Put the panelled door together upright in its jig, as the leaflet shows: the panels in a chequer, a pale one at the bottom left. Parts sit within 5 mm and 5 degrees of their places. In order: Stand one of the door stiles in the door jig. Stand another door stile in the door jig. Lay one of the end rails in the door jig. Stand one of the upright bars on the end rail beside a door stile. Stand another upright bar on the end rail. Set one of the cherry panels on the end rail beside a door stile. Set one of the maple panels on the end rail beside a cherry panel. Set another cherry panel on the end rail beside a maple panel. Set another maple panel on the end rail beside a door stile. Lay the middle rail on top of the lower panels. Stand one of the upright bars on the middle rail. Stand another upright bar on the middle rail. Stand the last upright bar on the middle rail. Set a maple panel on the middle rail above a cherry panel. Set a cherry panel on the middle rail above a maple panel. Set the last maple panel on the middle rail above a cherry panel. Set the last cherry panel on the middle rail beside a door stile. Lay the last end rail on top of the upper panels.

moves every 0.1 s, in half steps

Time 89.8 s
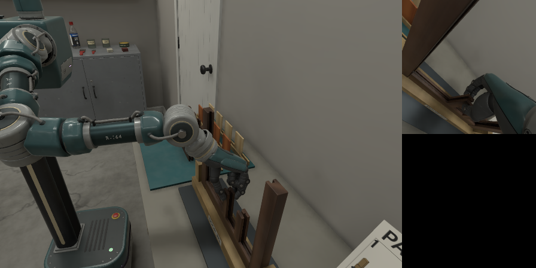C531 R521607359511597477593498537015t515531624i523562625m506561626r490542556l478542551e412562350

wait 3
Rt500507498i500497499m500496498
Rt501500500i500499500m500499500
Rt500499500i500501500m500501500
Rt500499500i500502500m500502500
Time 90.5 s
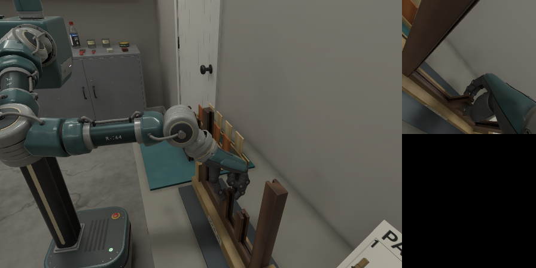C531 R521607359511597477593498537017t515529624i524562625m506561626r490542556l478542551e412562350

Rt500498500i500503500m500503500
Rt500498500i500503500m500503500
Rt500494500i500507500m500508500r500500503l500500502
Rr500499504l500499503
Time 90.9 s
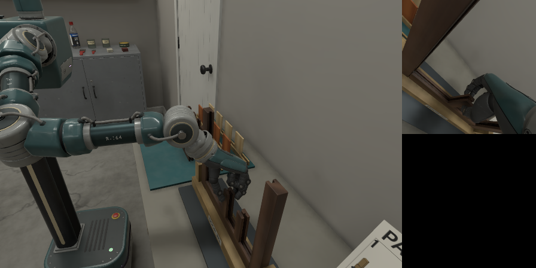C531 R521607359511597477593498537025t515526624i524567625m506566626r490542557l478542551e412562350

Rr501497504l501498506
Rr500499505
Rr500500504l500500503
Rr500501503l500500502
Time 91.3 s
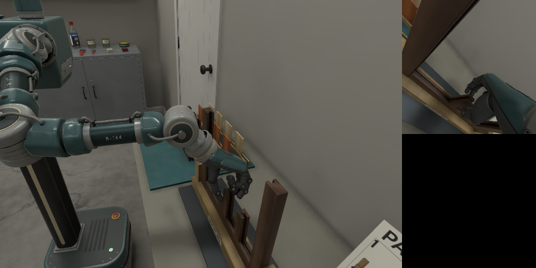C531 R521607359511597477593498537033t515523624i524571625m506571626r490540563l478540557e412562350

Rr500500502l500500502
Rr500500502
hold
Rl501499501
hold
R497496502
R497486502
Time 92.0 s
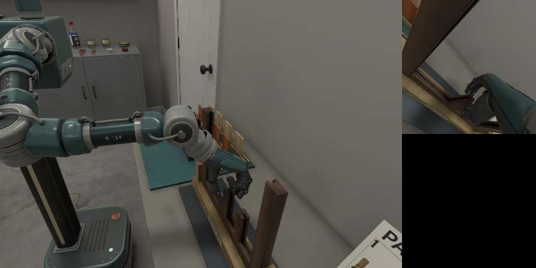C531 R521607359511597477593498537033t515522624i524571625m506571626r490540566l479539560e412562350

R495472503
R490450507
R477436513
R453442527503500501500
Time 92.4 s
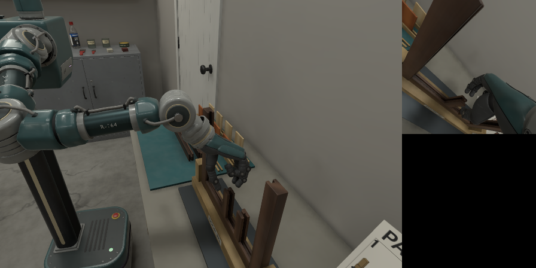C531 R518597360511597477593498537033t515522624i524571625m506571626r490540566l479539560e411558348

R429462538504500502500
R410478549504500502500
R405482555504500502500
R404486565506500501500
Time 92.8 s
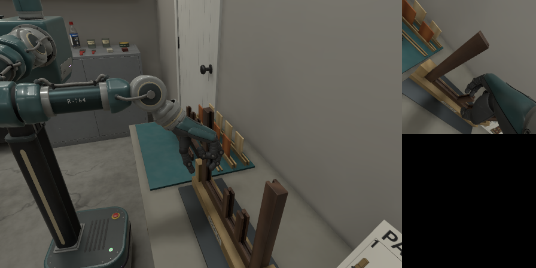C531 R501593369510597479593499536033t515522624i524571625m506571626r490540566l479539560e399542341

R409490572507500503500
R422496585507500503500
R440500597507500503500
R462506608507500503500
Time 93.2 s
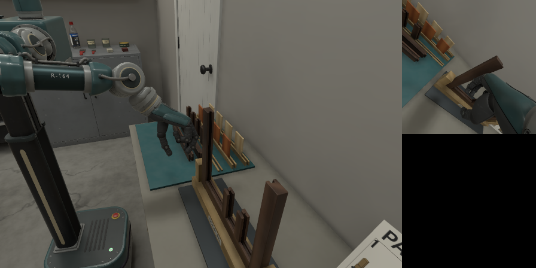C531 R486592387508598483593498536033t515522624i524571625m506571626r490540566l479539560e392527340

R480510613505502504500
R497516616505502504500e558634514
R508518615507500503500e572642535
R522518613507500503500
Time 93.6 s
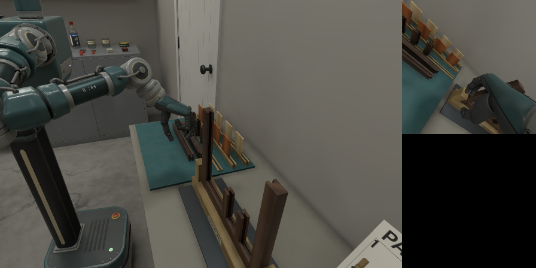C531 R486595409506599487593499536033t515522624i524571625m506571626r490540566l479539560e403551344

R527522610508500504500
R533522608507500503500
R532522607507500503500
R532522607507502503500
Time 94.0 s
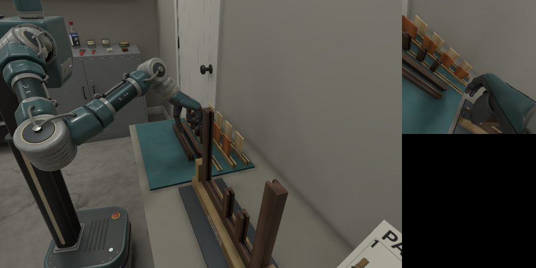C531 R493600431504600492594499535033t515522624i524571625m506571626r490540566l479539560e420572359

R532522607507502503500
R534522607507500503500
R534522607508500502500
R533522606508500502500
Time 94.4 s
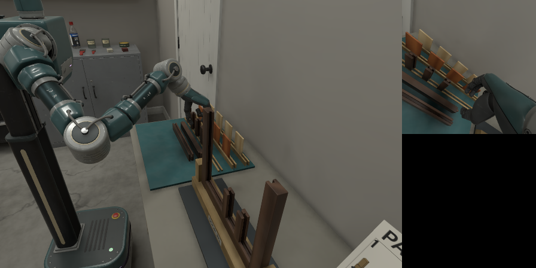C531 R500604452501600497594500534033t515522624i524571625m506571626r490540566l479539560e432581377

R531522602508500502500
R525528587
R518536565503502501500
R508536533503502501500
